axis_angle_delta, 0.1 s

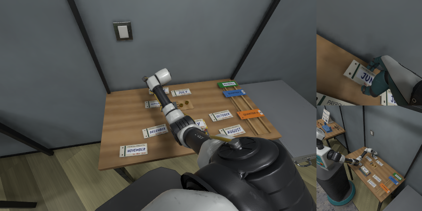R 613 -442 35, 0 0 -100, 86 -51 0, 52, tips 15 11 124, 24 78 125, 6 79 125, -10 41 57, -22 41 52. Base. Head -34 49. Camera 83 -69 659, 52 -36 -78, -56 -83 1

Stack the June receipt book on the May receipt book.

position: 0.0 0.2 0.1; gripper: 3.7; thumb: 0.0 0.9 -0.1; index: 0.0 -0.4 0.0; middle: 0.0 -0.3 0.0; ring: 0.0 0.1 -0.1; little: 0.0 0.0 0.0
base: 0.0 0.0 0.0
head: 0.1 0.0
